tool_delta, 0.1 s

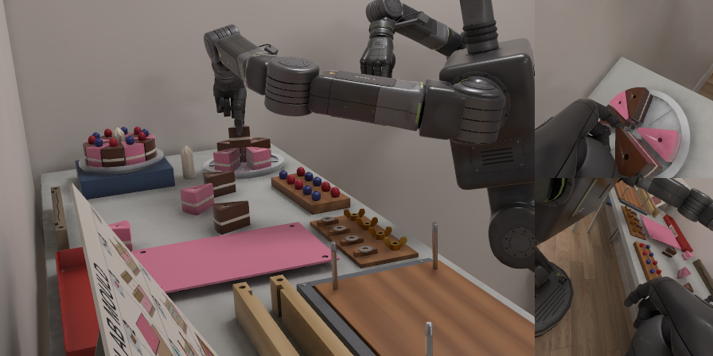R 270 324 1817, 0 100 0, -32 0 -95, 51, tips 15 1 125, 15 92 126, 6 43 74, -10 40 66, -21 39 59. L -90 361 1700, 0 99 -11, 0 -11 -99, 42, tips 15 -10 124, 15 -88 126, 6 -45 63, -10 -42 56, -22 -42 51. Base. Camera 1337, -2 28 96, 100 7 0

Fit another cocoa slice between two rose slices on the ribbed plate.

R500500500500500500499t500500500i500499500m500500500r500500499l500500500 L500498514500500500484t501489499i501511500m500500500r500500500l501500500 B500500500
